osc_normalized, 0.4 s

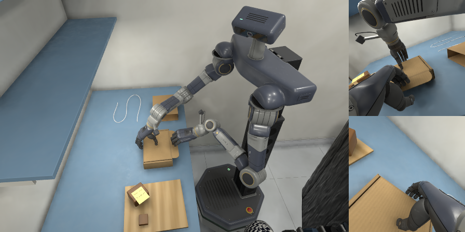R 554 -46 57, -17 3 -98, 98 -13 -18, 70, tips 15 5 124, 21 90 125, 4 89 125, -13 90 121, -27 90 109. L 383 -38 62, 25 -33 -91, -96 4 -28, 33, tips 15 -23 124, 21 -70 125, 4 -71 125, -12 -74 121, -27 -73 109. Base. Camera 575 809 1026, -15 -73 -67, -97 23 -3

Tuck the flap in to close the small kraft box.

[-0.008, 0.000, 0.004, 0.000, 0.000, 0.000, -0.48, 0.001, -0.007, 0.006, 0.000, 0.000, 0.000, 0.000, 0.000, 0.000, 0.000, 0.000, 0.000, 0.000, 0.000, 0.000, 0.019, -0.011, -0.121, -0.053, -0.290, 0.093, 0.32, 0.000, 0.000, 0.000, 0.000, 0.000, 0.000, 0.000, 0.000, 0.000, 0.000, 0.000, 0.000, 0.000, 0.000, 0.000, 0.000, 0.000, 0.000]
